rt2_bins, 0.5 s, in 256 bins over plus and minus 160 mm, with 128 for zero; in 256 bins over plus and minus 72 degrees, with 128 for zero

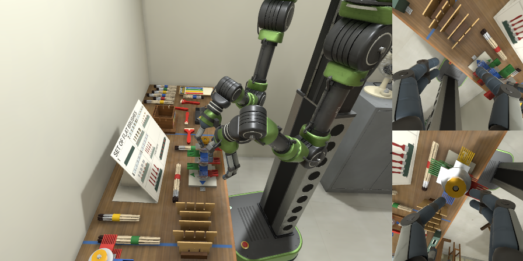R 416 51 233, 0 0 -100, -95 -31 0, 44, tips 0 -31 145, 12 30 147, -12 30 146. L 426 222 263, 9 0 -100, 43 -90 4, 69, tips 0 43 145, 12 -42 147, -12 -42 147. Base. Camera 640 737 808, -19 -79 -59, -98 21 4

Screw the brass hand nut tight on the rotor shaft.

0 144 85 128 128 128 128 165 128 128 128 128 128 128 128 128 128 128 129 128 128 128 128 115 128 128 128 128 128 128 128 128 128 128 128 128
